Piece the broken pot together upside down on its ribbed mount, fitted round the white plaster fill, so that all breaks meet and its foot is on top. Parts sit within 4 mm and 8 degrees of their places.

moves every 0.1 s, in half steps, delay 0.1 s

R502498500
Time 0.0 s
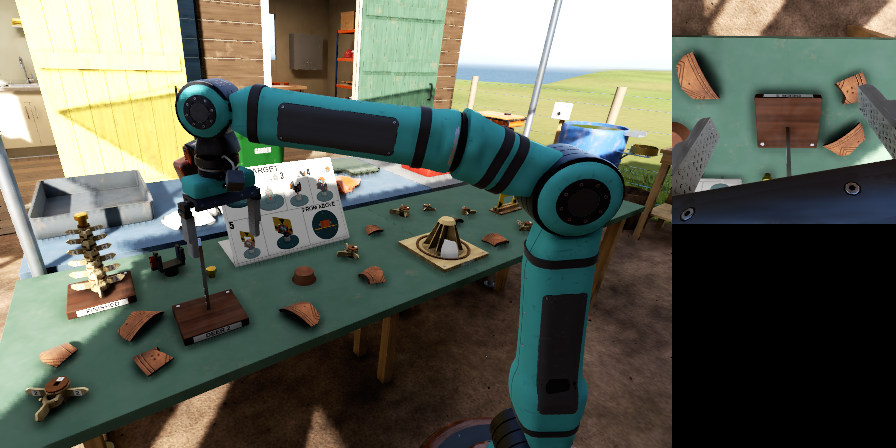C524 R453576398500600500430500428110

R486496500494502501500
R460496502485508504500
R421496507473514509500
R382496513462520512500
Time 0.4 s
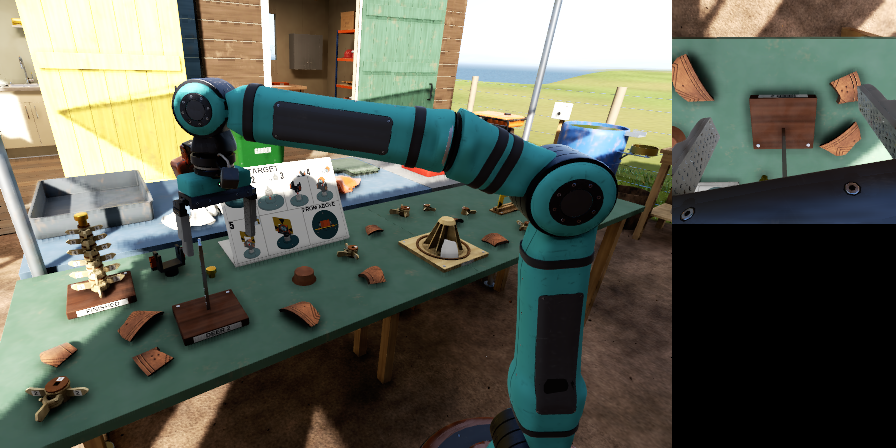C524 R447575398498600494428495431110

R359492522454524515500
R350490531452526515500
R367488533456524515500
R396488531464520512500
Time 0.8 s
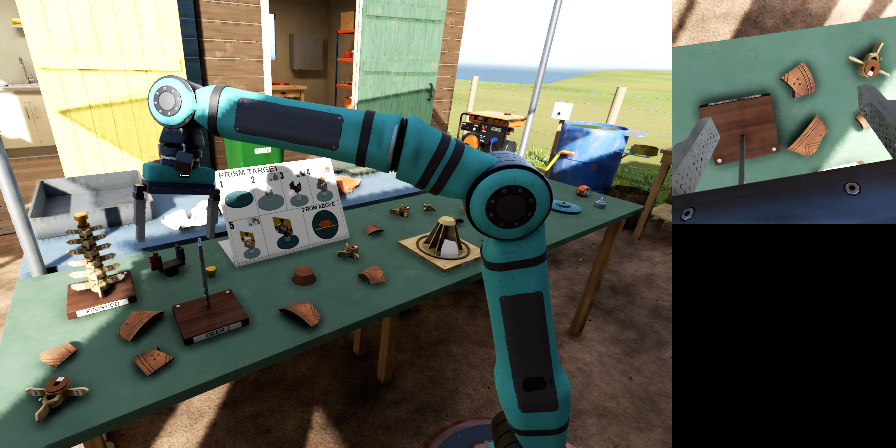C524 R424575402489595470421474445110

R435490521475514509500
R469492511
hold
R498496500498500502500
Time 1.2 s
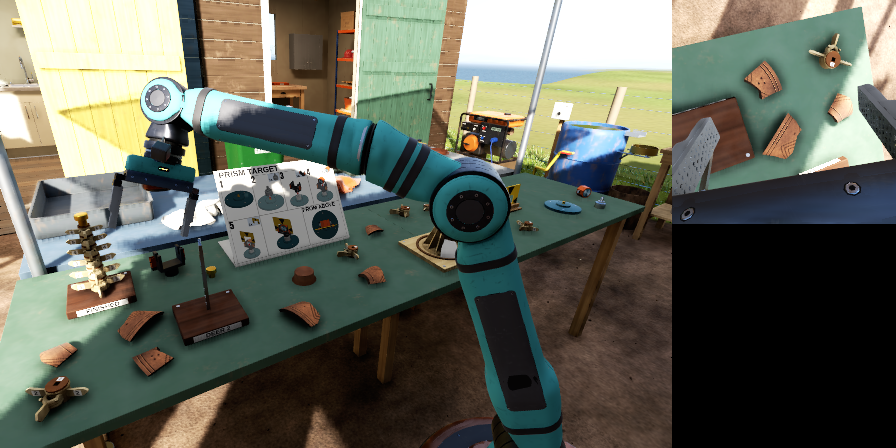C524 R416574404484591461419465453110

hold
hold
R513498524504496502500
R528498551508490505500
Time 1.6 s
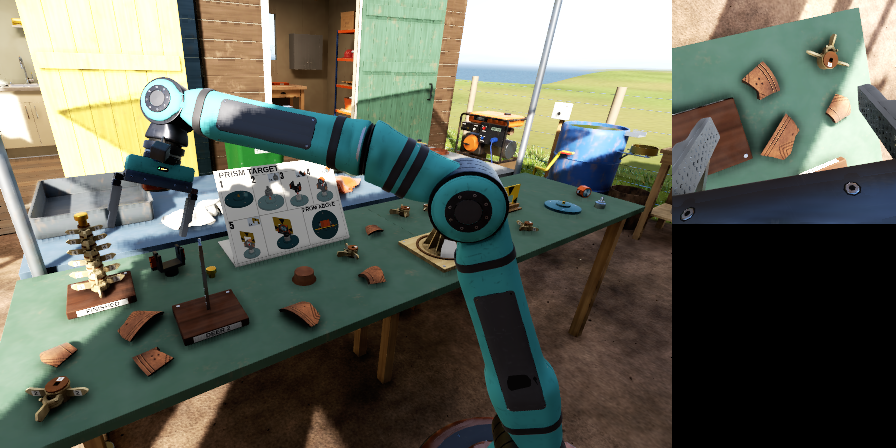C524 R415574405484590461419465453110

R548500590511484505500
R565502618515478508500
R579504636517474506500
R590502645519472506500
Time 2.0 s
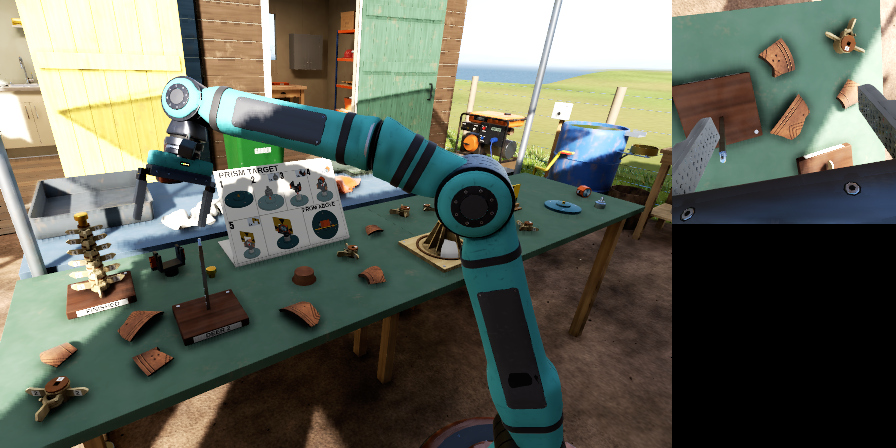C524 R424575422484592465426466442110

R600502646519470506500
R607502645520468504500
R615504642520468502500
R619502638520466502500
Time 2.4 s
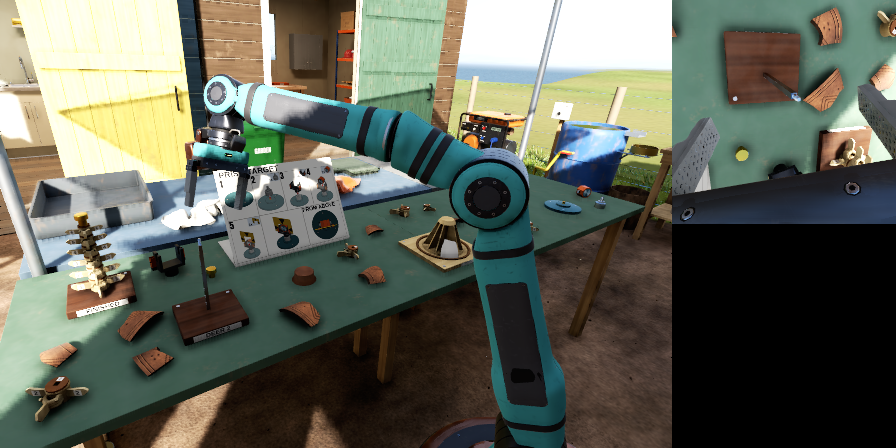C524 R440575445487595472439470427110

R626502633518466500500
R631502627516466498500
R637502622516466498500
R642502617515466496500
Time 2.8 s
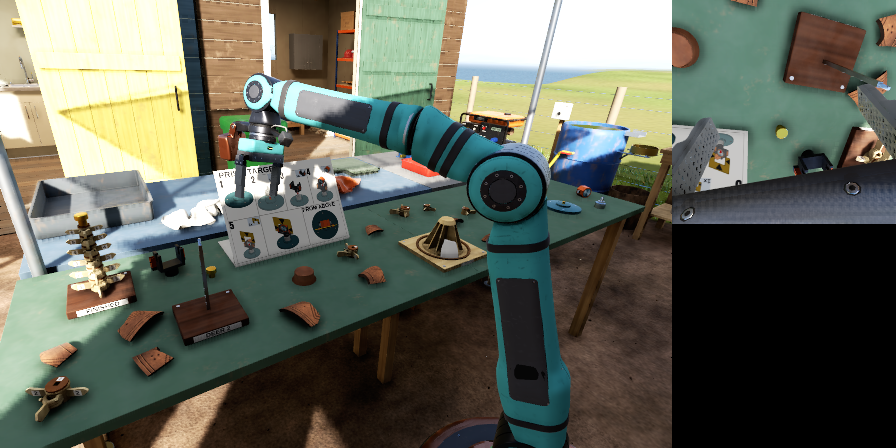C524 R460576466491597479454477414110

R647500609513464495500
R649502603511464493500
R654502596511464493500
R659502588509464491500
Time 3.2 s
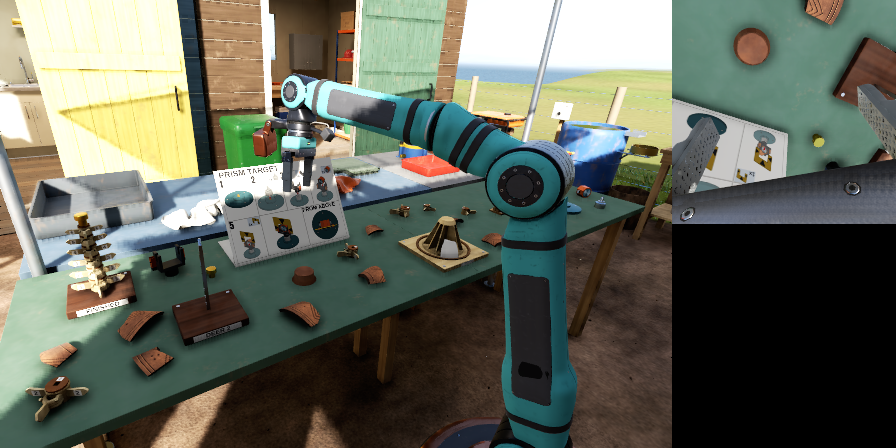C524 R483577483497599484471483406110

R662500581507462491500
R665500573505462491500
R670500565503462490500
R671500557501462488500
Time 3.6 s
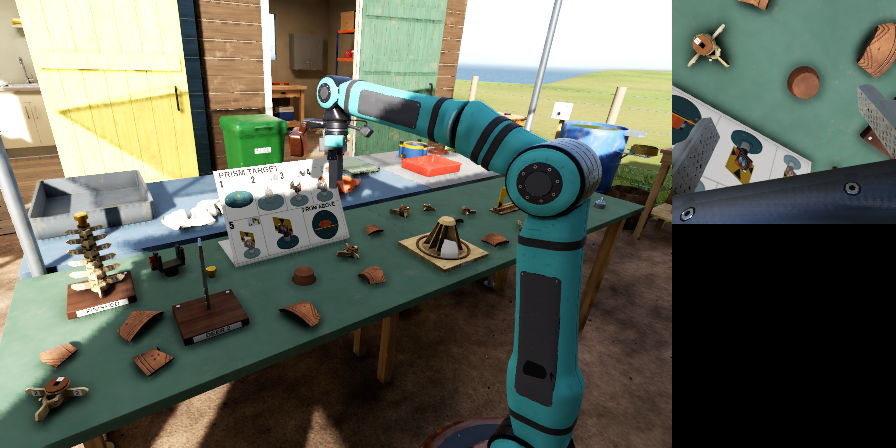C524 R509577496504599487491487401110

R666498547499464488500
R655498539497466490500
R628498526497472492500
R597498517497480494500
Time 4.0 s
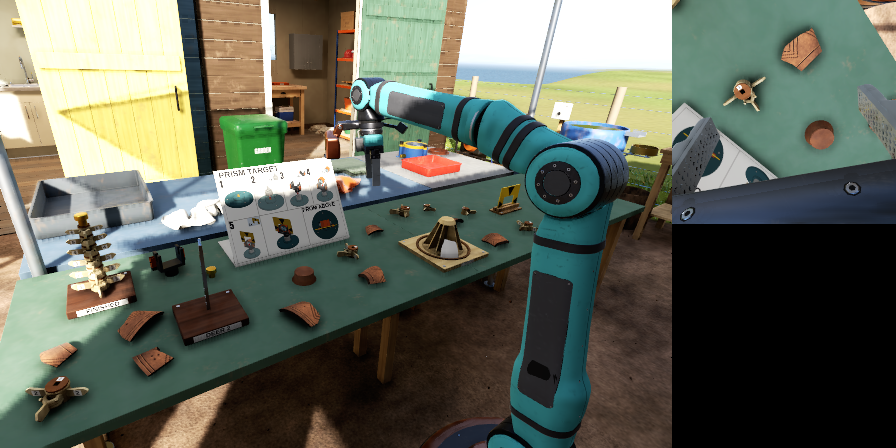C524 R534577503511598487509486401110

R557498508499488494500
R528498503500494496500
hold
hold
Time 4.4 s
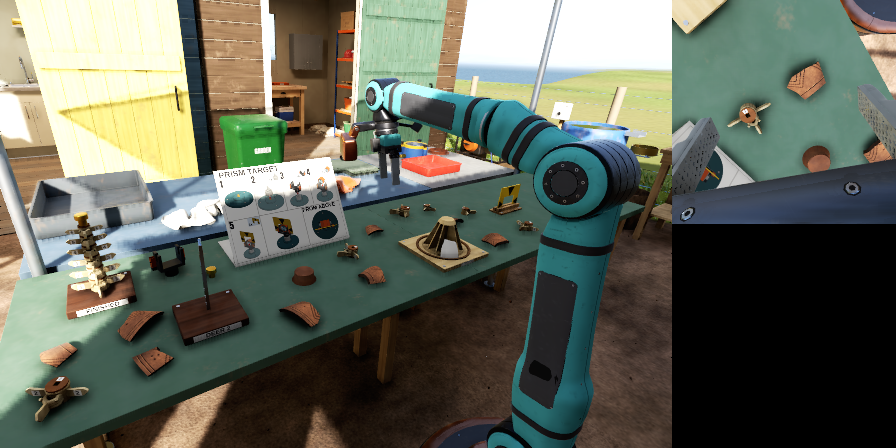C524 R541578505514598487514485402110

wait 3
R500496496
R501494494
hold
hold
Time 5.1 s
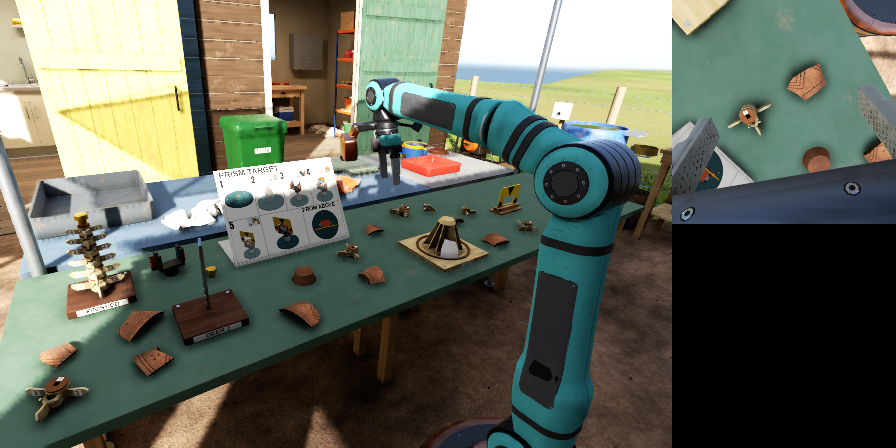C524 R541577504514598487514485402110

hold
hold
R523494511502512498500
R549490526504528496500
R590482544509548493500
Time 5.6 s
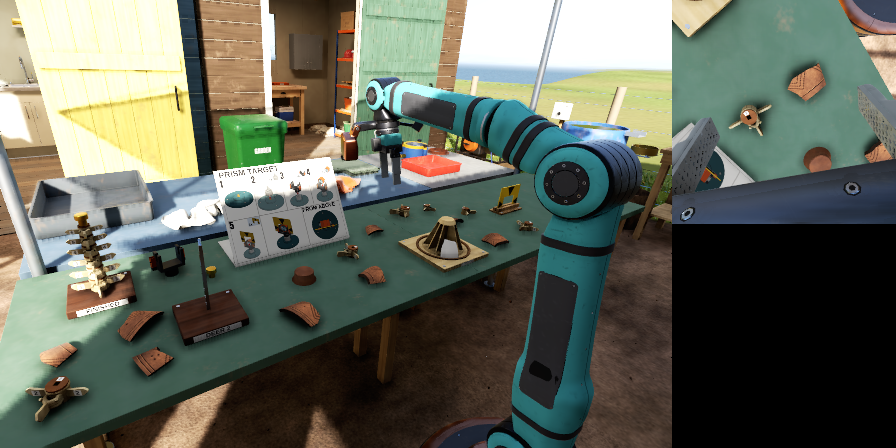C524 R543577506515598487509486401110

R618476558513562489500
R642472562516574486500
R656468562518580484500
R665468555518584484500
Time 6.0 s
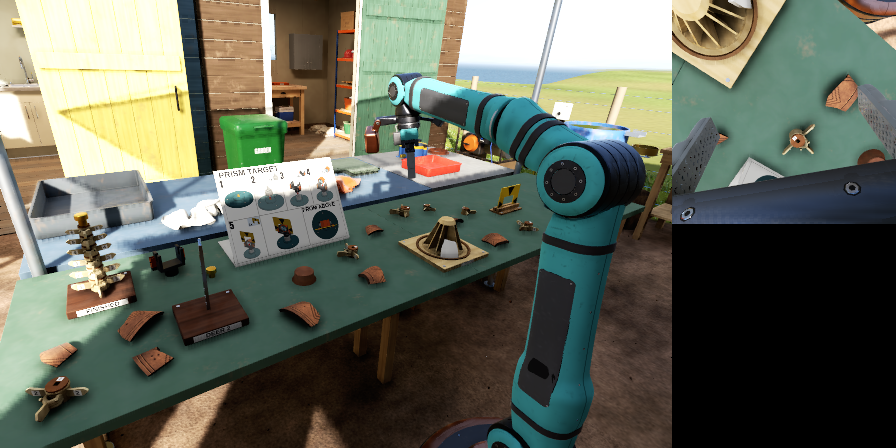C524 R564573516516598489471494404110

R670468547518584484500
R665468539518582484500
R654470529518576486500
R627474518513562487500
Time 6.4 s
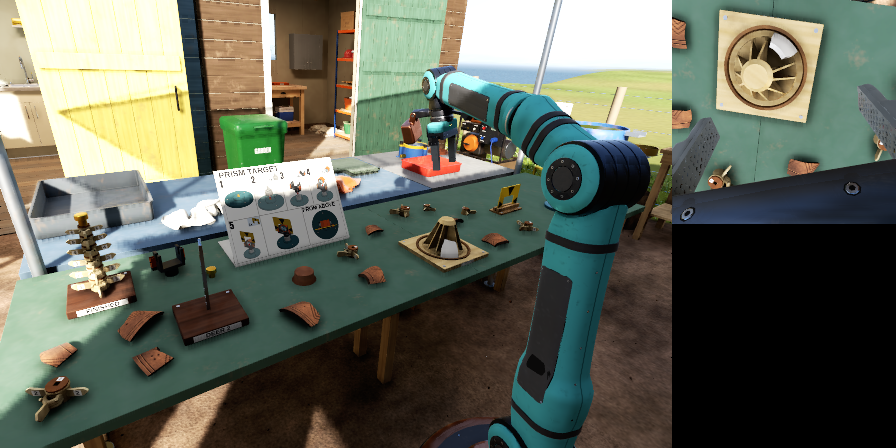C524 R590568523519598490432505427110

R595480511511546489500
R558486504507528493500
R528492501
hold
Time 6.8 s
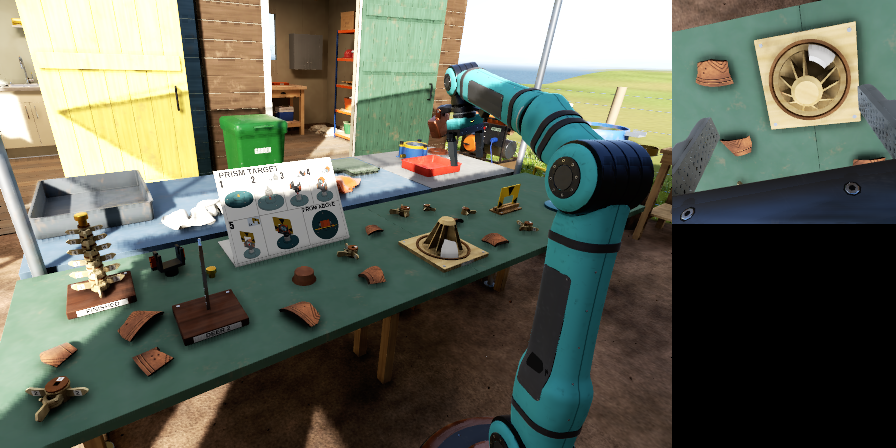C524 R602566525520597490418511444110

hold
hold
R502470498502502498500
R506450503504510498500
R516456516510536501500
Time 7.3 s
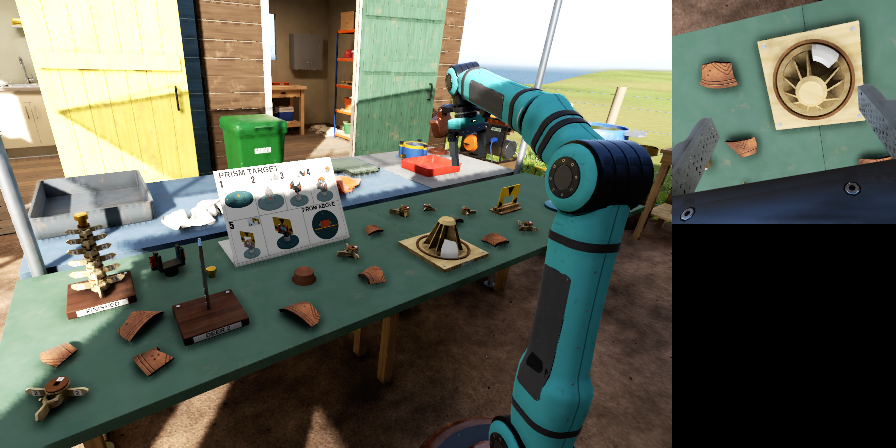C524 R603565525521597490418512444110

R529484529516564502500
R540520539522588502500
R545544543524600503500
R548560540524604505500
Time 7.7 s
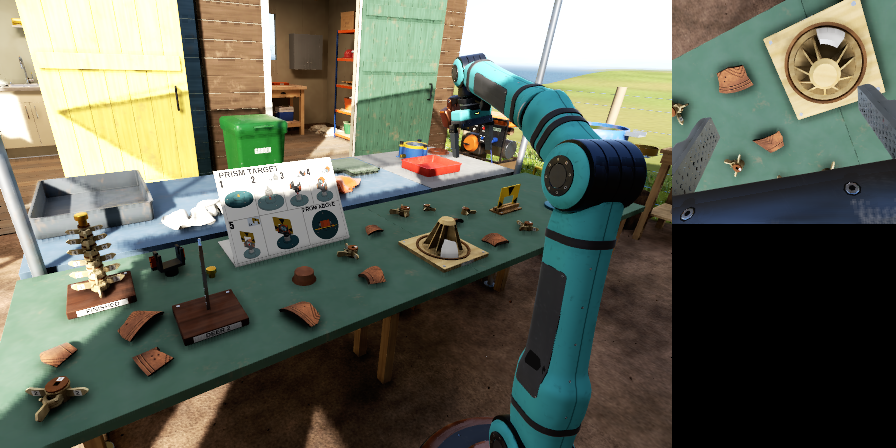C524 R607563530517598492404515477110

R548566540521606506500
R550570536521606506500
R550572536519606506500
R553572532519606508500
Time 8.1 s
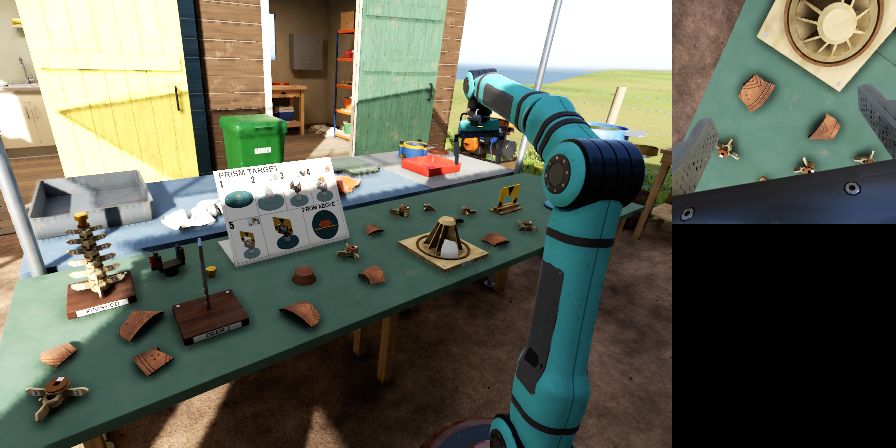C524 R615574537510599496408511536110

R551572530517606510500
R553572528517606510500
R553572526515608512500
R554572524513608511500
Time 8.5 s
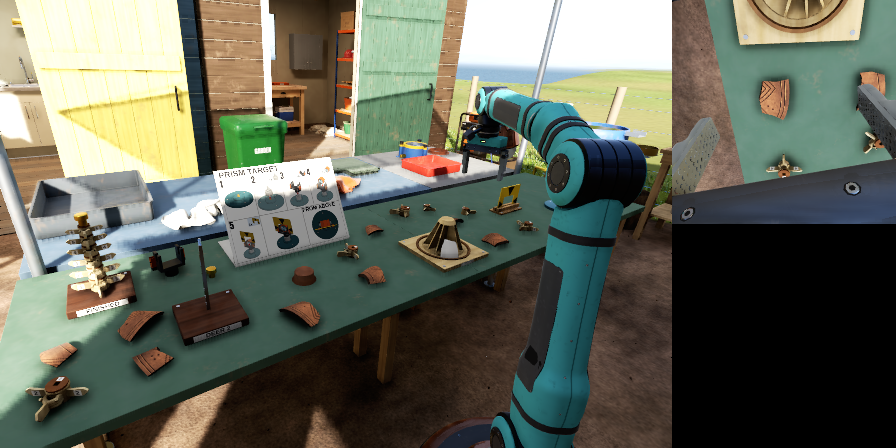C524 R623586542504600501444501583110

R556572520513608513500
R556570518511606513500
R557570516510606515500
R557570514508606517500
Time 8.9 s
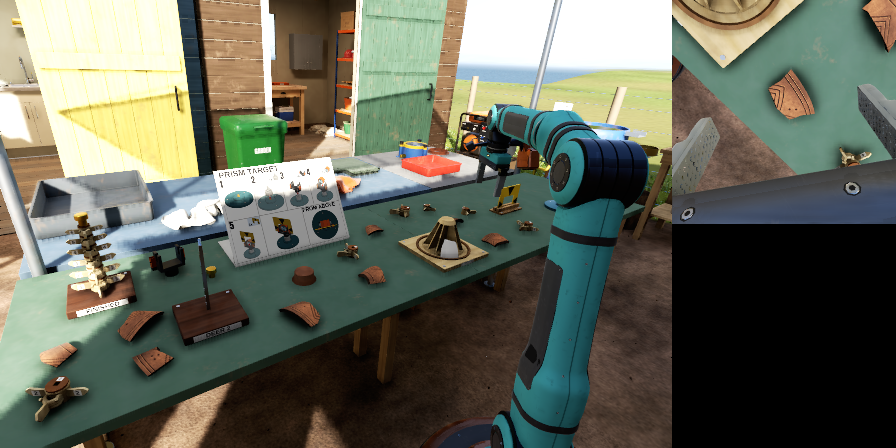C524 R632598546499600507501493600110

R557570512508606519500
R557570508506606519500
R557572508506606519500
R556574506506602519500
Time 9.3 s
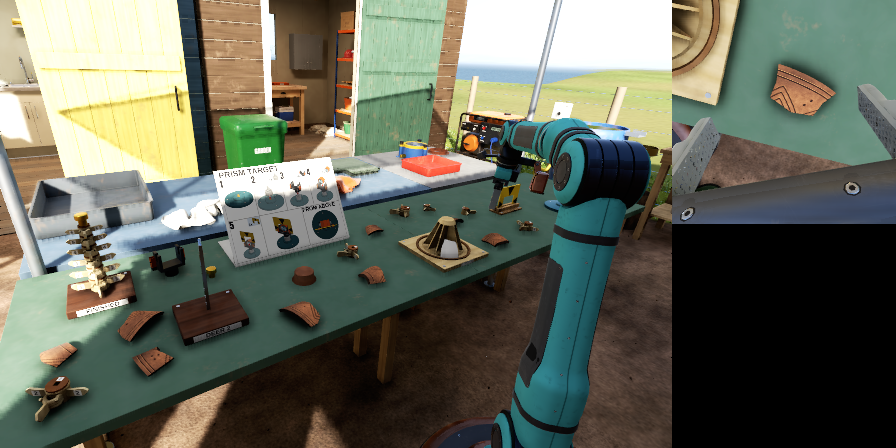C524 R641610549494599513558492581110

R549578508506592519500
R536574506504568515500
R521566506501542510500
R510546503500520504500
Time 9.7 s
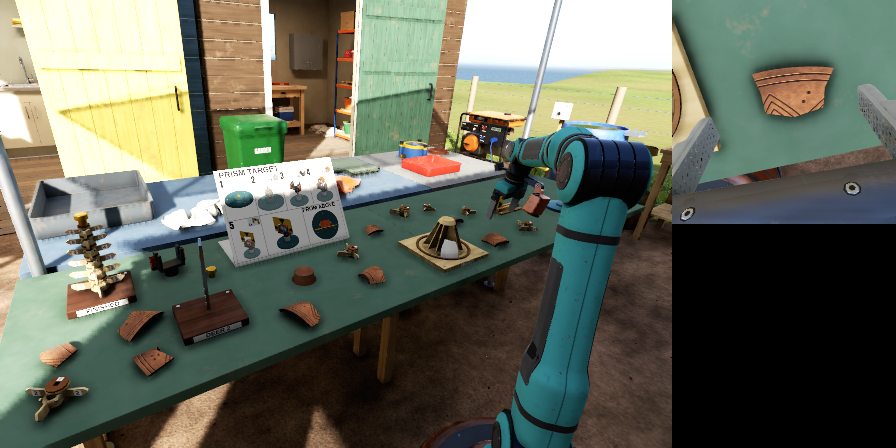C524 R649623550493598519589498545110

R504524502500508502500
R500506498
hold
hold
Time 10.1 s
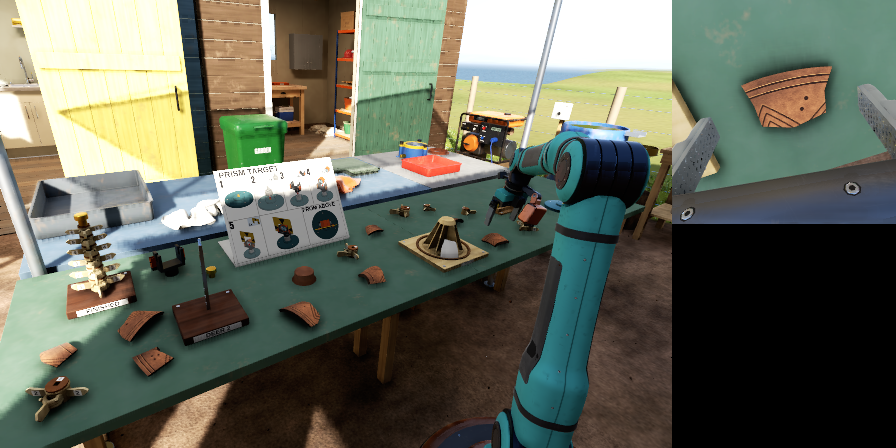C524 R649627551492598519592500540110

hold
R504510486500502500500
R509526477500504500500
R514548467500506500500
R514562465502506500500
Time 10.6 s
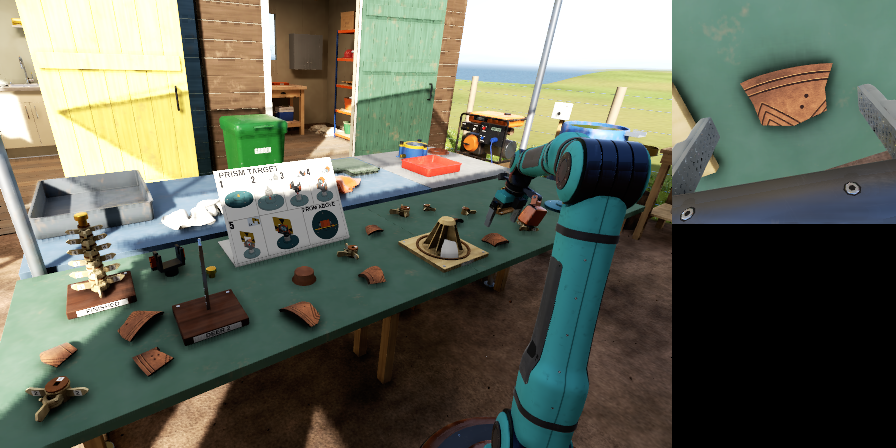C524 R650630549492598519592500538110

R511572477
R503572488500504500500
R500560500
R498546504
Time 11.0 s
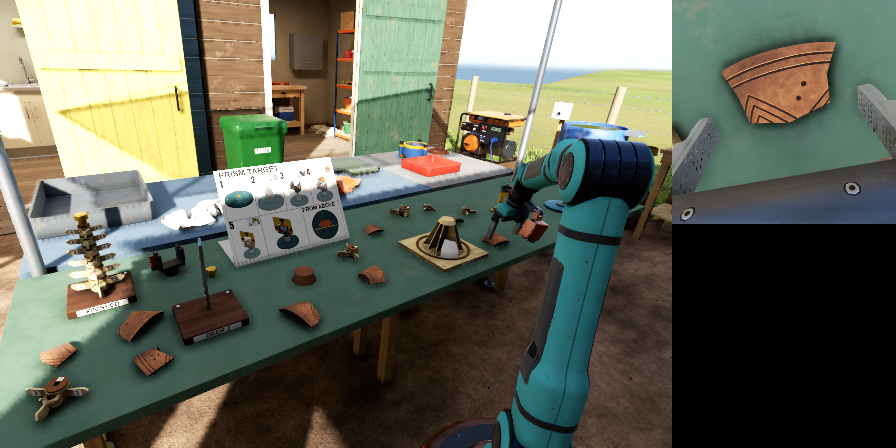C524 R652641546493598520593500536110

R498526502
hold
hold
hold
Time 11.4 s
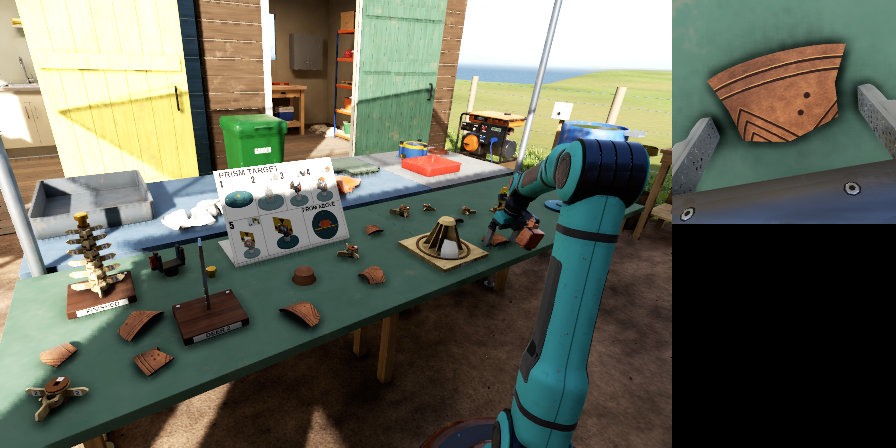C524 R651646547493598520593500536110

R500496498500500500460
R500496498500500500460
R500496498500500500464
hold
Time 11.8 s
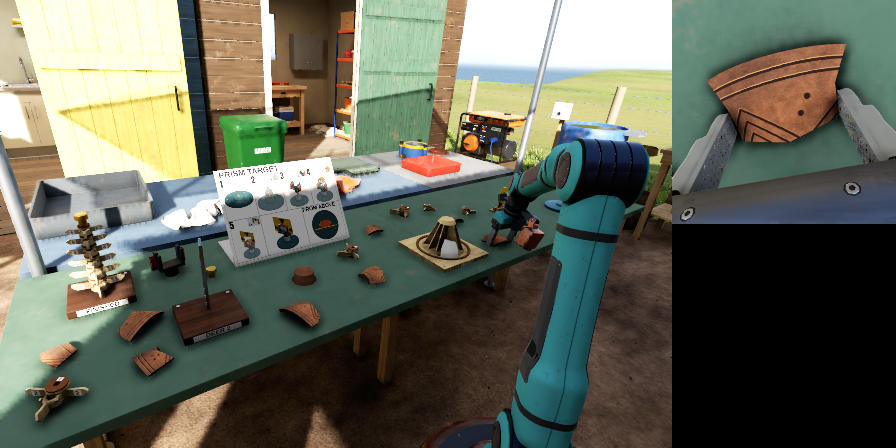C524 R651646547493598519593500536078

R500492498
R500472500
R504444502500498498500
R514408520499496494500
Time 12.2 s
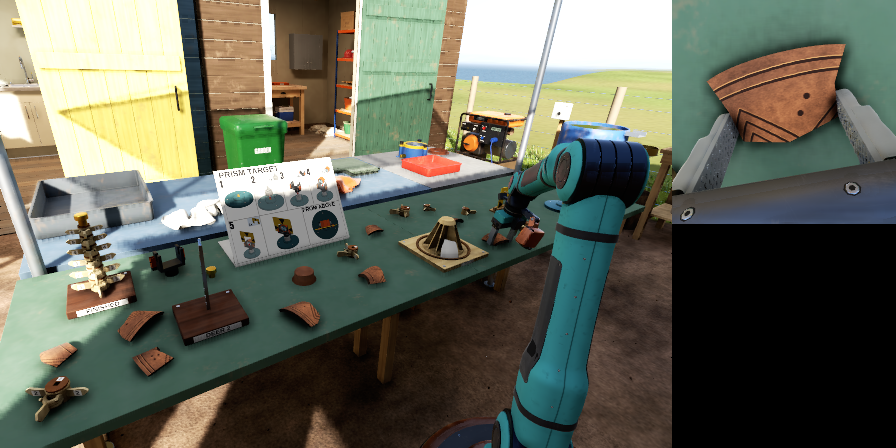C524 R651643547493598519593500536078

R528384539497494488500
R547374568494492479500
R563376588493492473500
R570384594491494469500
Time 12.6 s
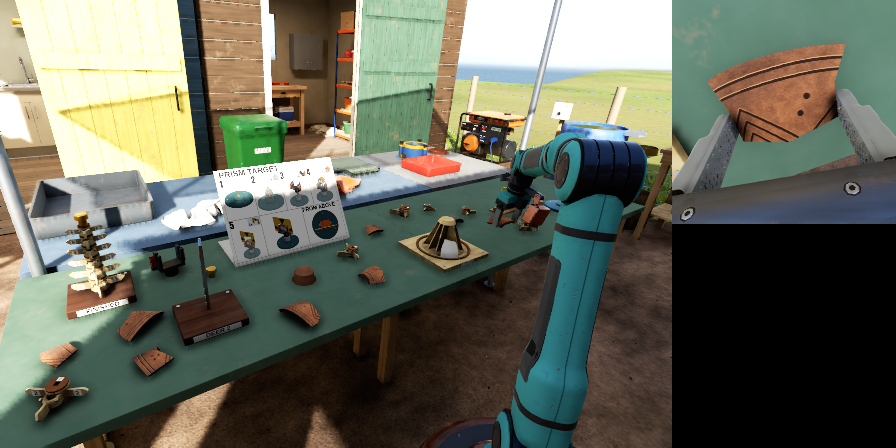C524 R657624556501599516591492540078

R568394592492496467500
R556414575493498471500
R544434555494498477500
R527458531498500486500
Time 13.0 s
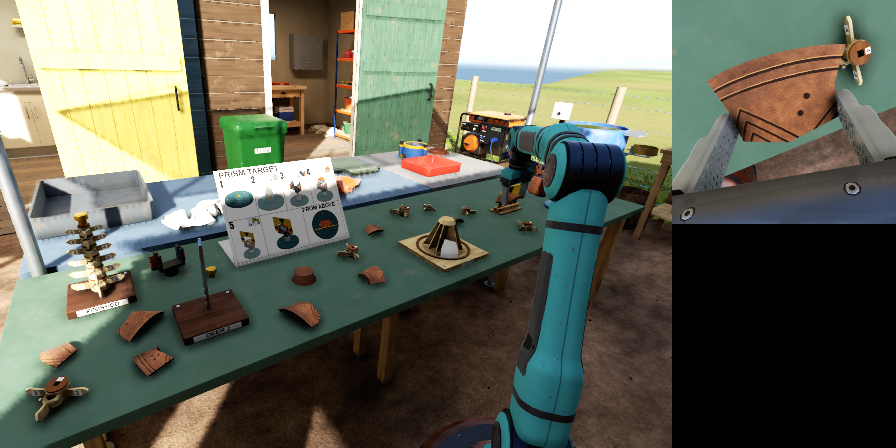C524 R667610570517598512588480542078

hold
hold
hold
hold
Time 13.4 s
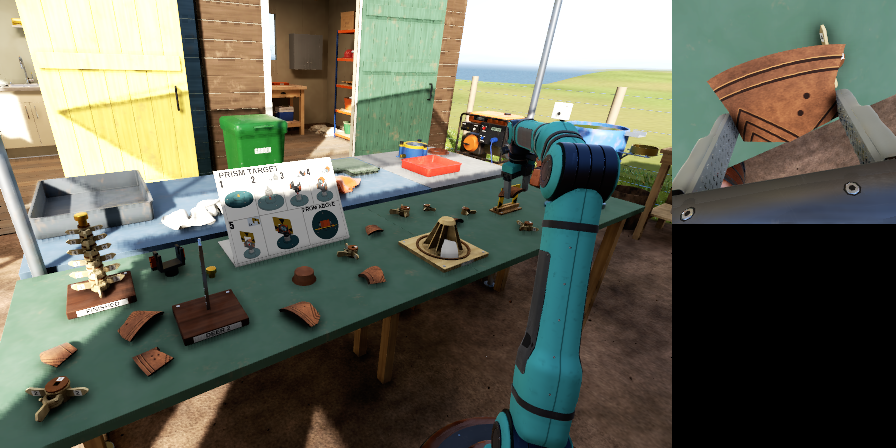C524 R669607571520597511588477542078

R500498498
B503505500
B509513500
B515522500
B521531500
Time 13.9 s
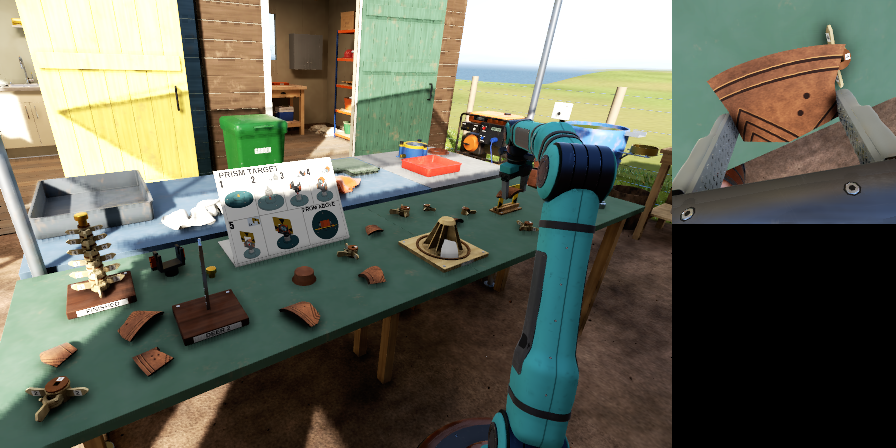C524 R663607570520597511588477542078

B526539500
B531546500
B534551500
B537555500
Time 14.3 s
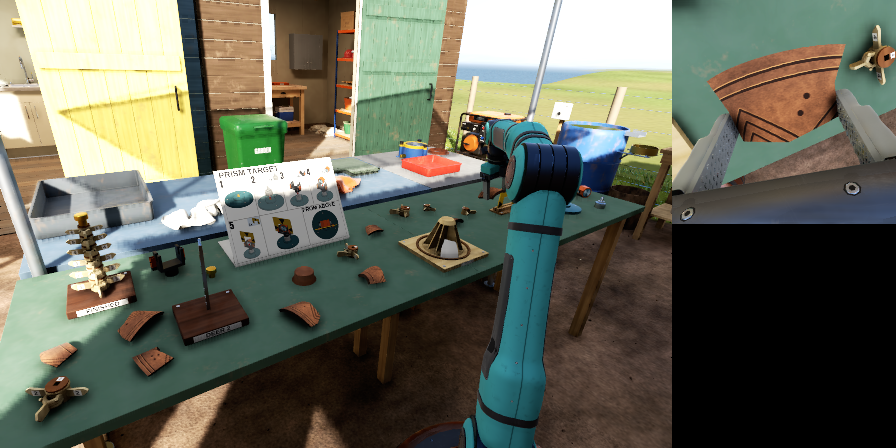C524 R642607566520597511588477542078

B539557500
B539558500
B538557500
B537555500
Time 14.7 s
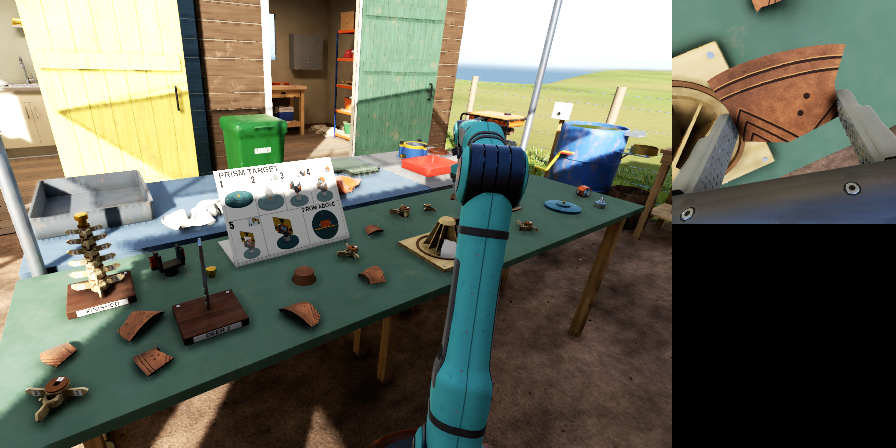C524 R614607560520597511588477542078

B534551500
B530545500
B526538500
B521530500
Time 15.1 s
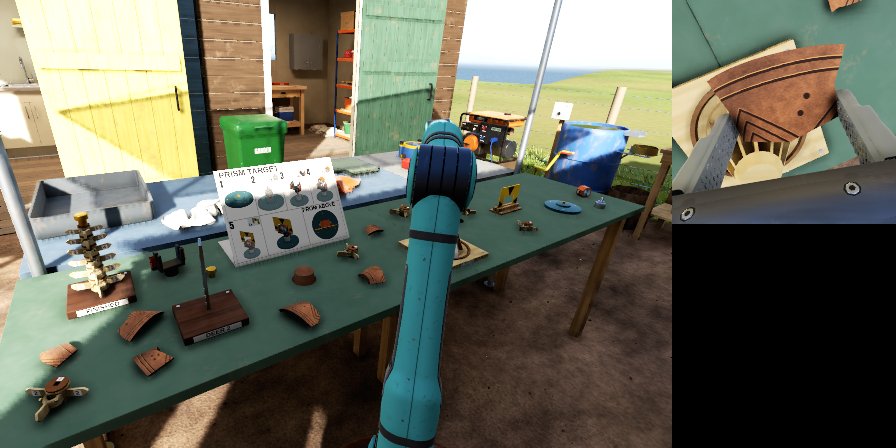C524 R591607555520597511588477542078

B515521500
B508512501
hold
hold
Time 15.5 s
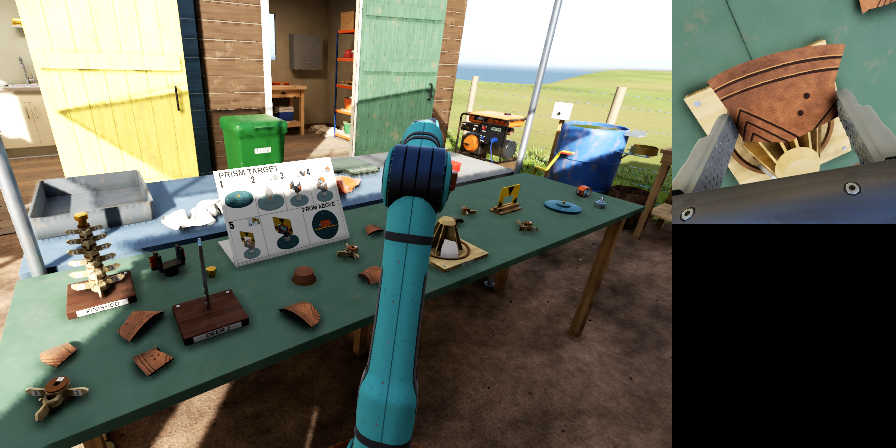C524 R583608554520597511588477542078

R500496498
hold
hold
hold
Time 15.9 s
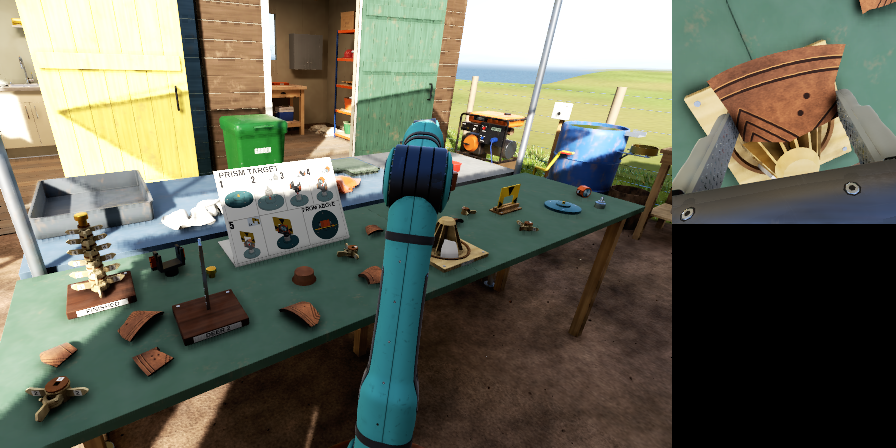C524 R584607554520597511588477542078

hold
R500474498
R500458498496500500500
R503472494478500496500
R505510491455500491500
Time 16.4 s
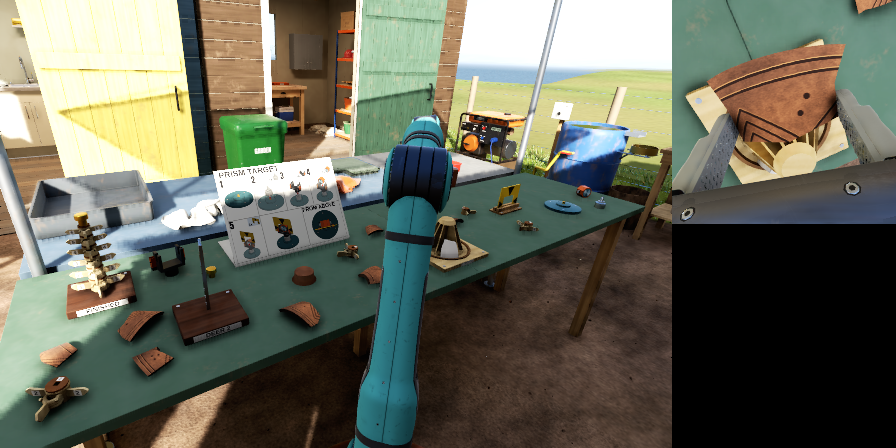C524 R584603554521597509588478543078

R507566489431502486500
R506606487417504483500
R502618484416506481500
R498610486422506479500
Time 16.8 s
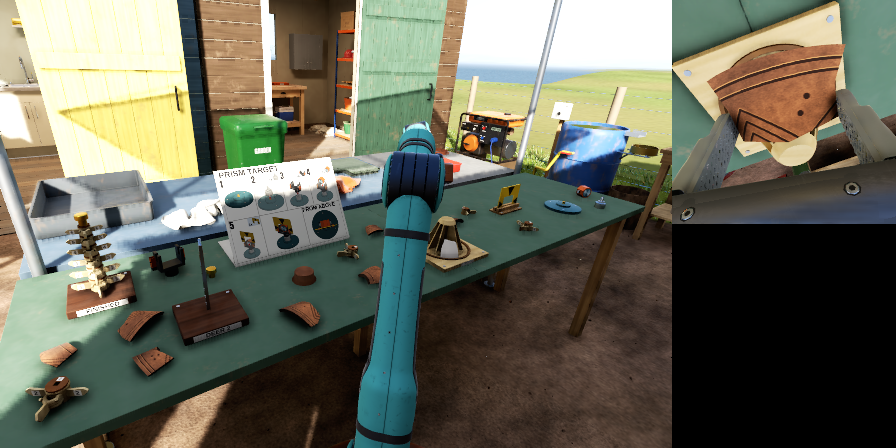C524 R585617552528591470587489548078

R493584487436506481500
R493560489449504484500
R495534493469502490500
hold
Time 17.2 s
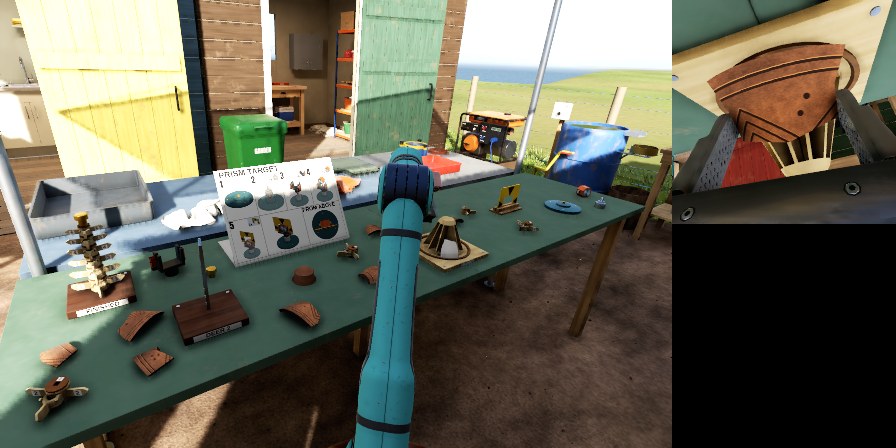C524 R584629551535575443587496549078

hold
hold
hold
R508506485
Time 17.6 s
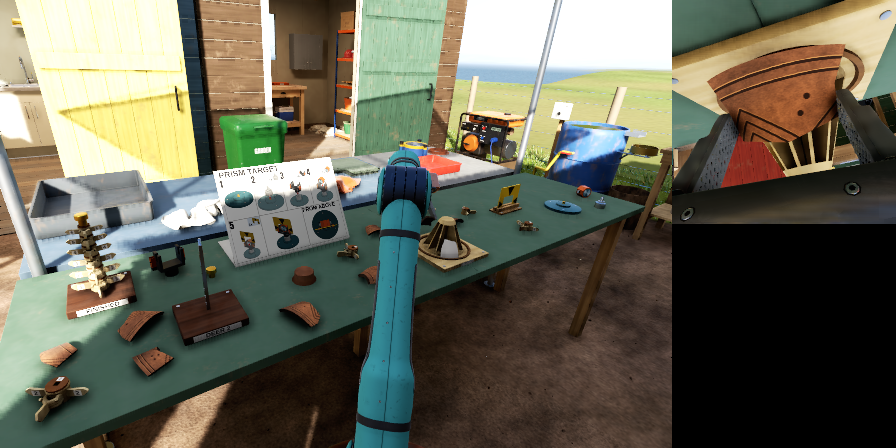C524 R584629551536573442587496549078

R517512470498502500500
R527518453
R530518447
R528516451500500502500
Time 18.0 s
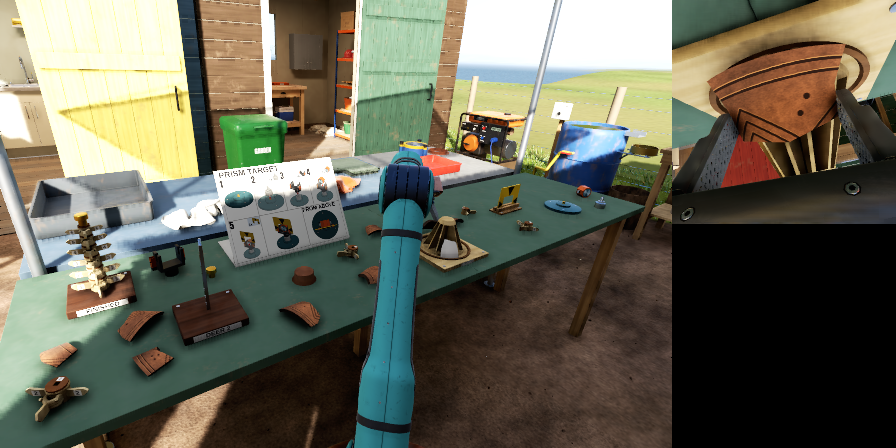C524 R587632545535572441588497548078

R523510460
R515508475
R508504487
R501504494
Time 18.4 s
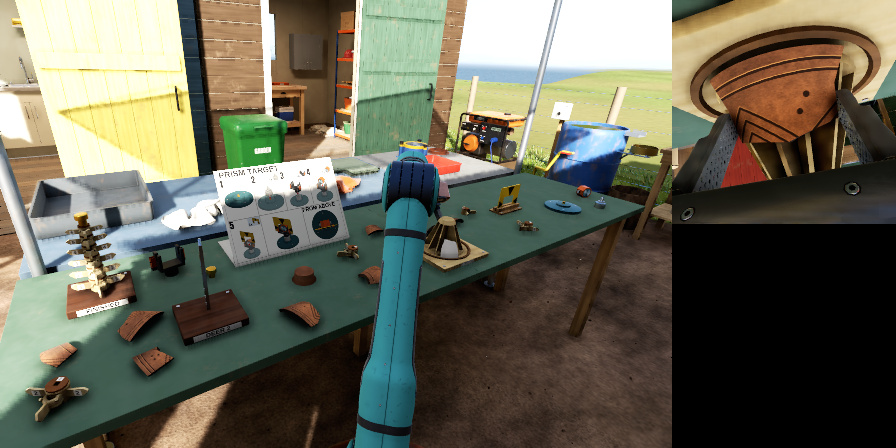C524 R590634541535573441588497548078

R498504498
R498502500
R498502500
hold
